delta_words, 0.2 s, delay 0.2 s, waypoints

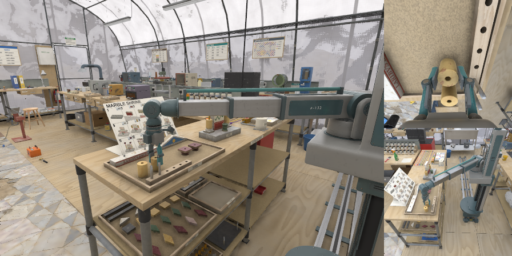R -158 376 823, 0 100 0, 76 0 -65, 41. Base. Camera 1294, 0 27 96, 100 0 0

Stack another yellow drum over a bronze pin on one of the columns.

R right 2 up 13 away 3 tipleft 1 close 11 B500499500
